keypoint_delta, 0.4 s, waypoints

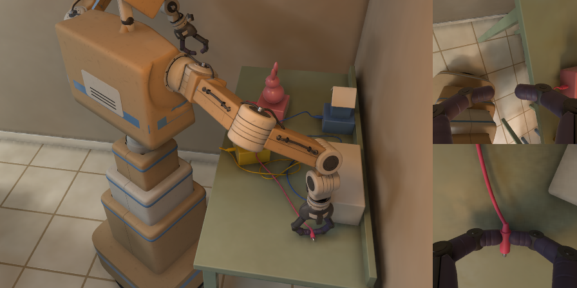R 254 1048 724, 0 100 0, 100 0 6, 5, tips 0 -10 128, 0 11 128. L -87 906 1495, 44 89 4, 85 -41 -34, 22, tips 0 19 131, 0 -19 130. Base. Camera 1056, -1 68 73, 100 2 0

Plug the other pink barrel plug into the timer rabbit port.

R482429513511500496500499507t500517488i500472479 L499500500501500500501500500i500499501 B500500500
